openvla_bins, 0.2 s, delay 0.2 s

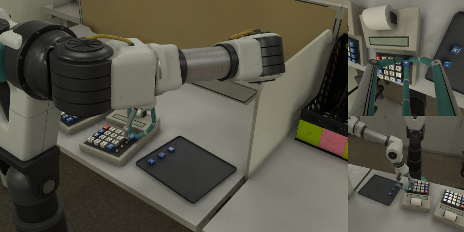R -138 62 1313, -28 71 64, 46 69 -56, 20, tips 0 -16 199, 14 8 199, -13 9 199. Camera 821, 1 -84 -55

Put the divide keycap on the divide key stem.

128 128 128 128 128 128 32 128 126 128 130 130 128 126 130 128
